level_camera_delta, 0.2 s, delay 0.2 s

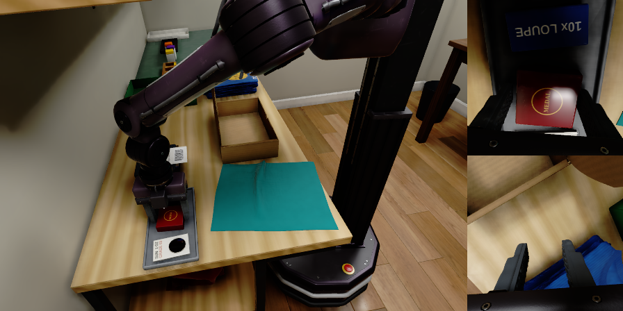R -18 408 1027, -26 96 -5, -93 -24 28, 37. L -189 525 442, 0 100 0, 100 0 8, 69. Base. Camera 548, -4 62 79, 100 6 0

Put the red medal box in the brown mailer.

R500500500500500500500 L500500500500500500494 B500500500
